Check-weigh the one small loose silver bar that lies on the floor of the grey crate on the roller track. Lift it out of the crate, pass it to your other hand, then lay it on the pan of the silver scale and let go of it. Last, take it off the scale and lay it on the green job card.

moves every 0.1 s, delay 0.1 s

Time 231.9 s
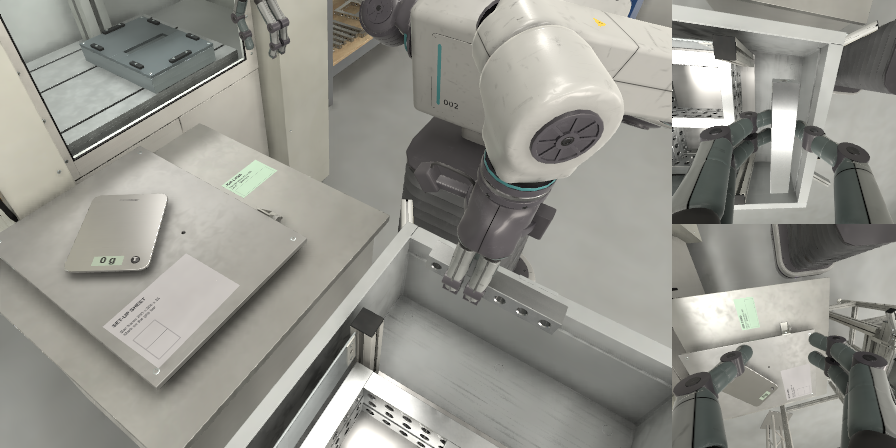C548 R468613465514598486574480435059t500459646i512534647m488534647e492569561 L536609330501598519550483585018t500517644i512483646m488482646e623575353

R504489488496502497500t500506499i500493499m500493499 L472498542512486500500e480499505
R504489488497502496500t500502500i500499500m500499500 L472498541512486501500e484501504
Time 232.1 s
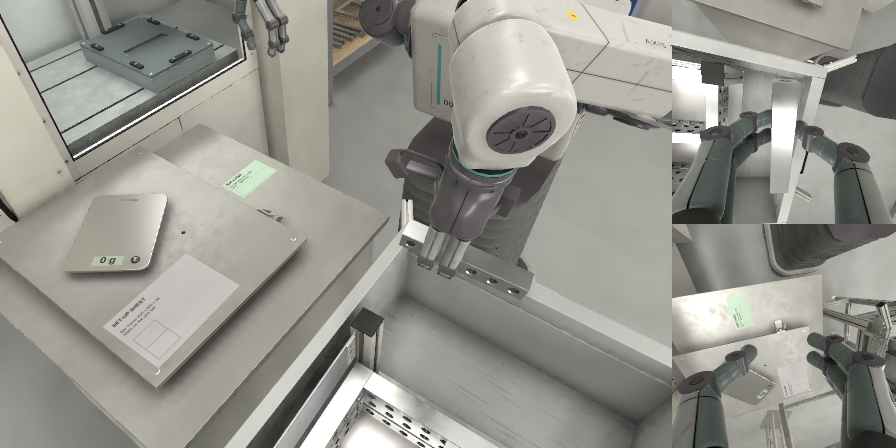C548 R469611462516597483572477434053t500463646i512533647m488533647e491569560 L530609339499596527541475588018t500517644i512483646m488482646e619574354

R504489488497503496500t500504499i500497499m500497499 L472499541512486501500e484502503
R505489488496503496500t500502500i500502500m500502500 L473499541512486500500e484502503
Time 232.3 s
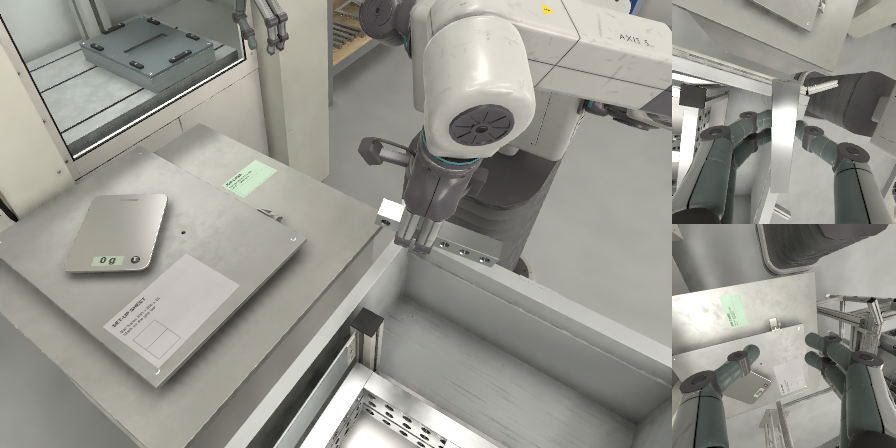C548 R469609459519596481570473434049t500465645i512530647m488530647e490568558 L523609348495593535532468589018t500517644i512483646m488482646e616574355

R505489488496503496500t500502500 L473499541512486500500e486503503
R504489489496502497500 L473499541512487501500
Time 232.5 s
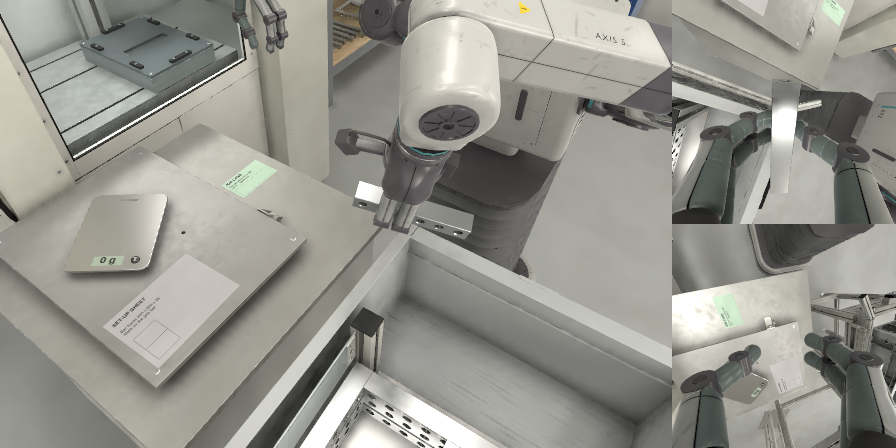C548 R470607456521595477567469433047t500466645i512531646m488531646e489568558 L517609357492590543522460589018t500517644i512483646m488482646e614574356

R504490489496502497500 L473500540512486501500e487514496
R504490488496503496500 L472500542512486500500e486523493
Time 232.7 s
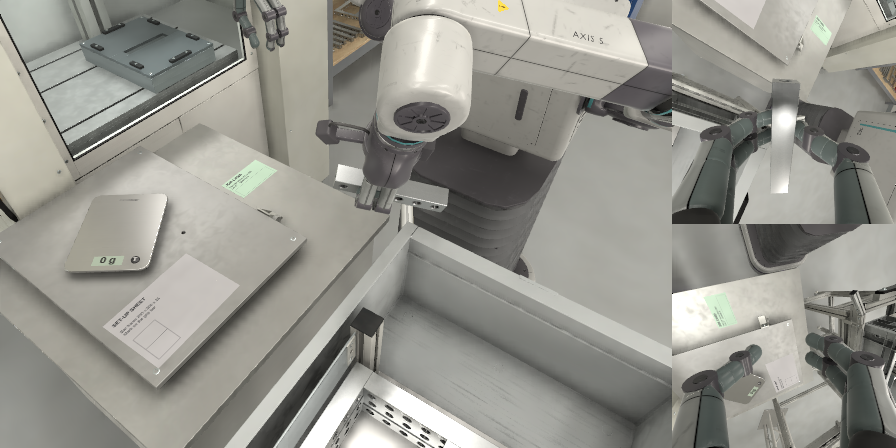C548 R470605454523594475566466433048t500467645i512532646m488532646e488568557 L511609366487586549514452587018t500517644i512483646m488482646e612576355

R504490488496503496500 L472500542512486500500e486523494
R504490489497502497500 L473499541512486501500e487519494
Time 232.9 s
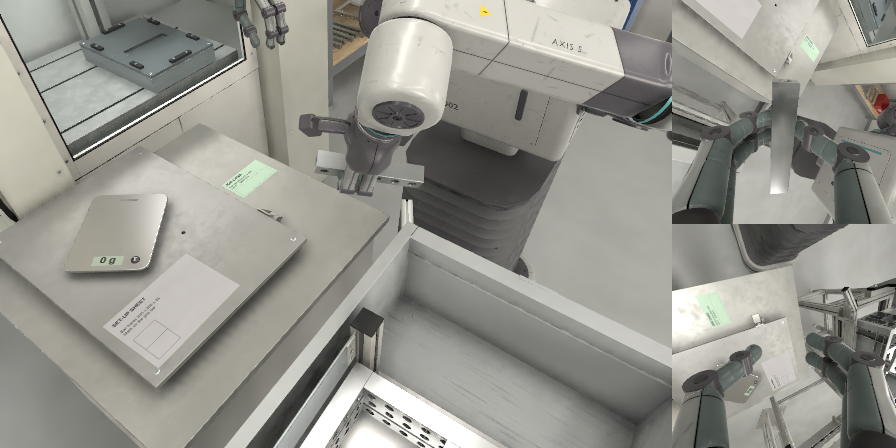C548 R471603451525593471563462432048t500467645i512532646m488532646e487568556 L504609376482581555504445583018t500517644i512483646m488482646e609581354

R504491491497502497500 L473499541512486501500e489514497
R504491492497502497500 L474498541512486501500e488514499
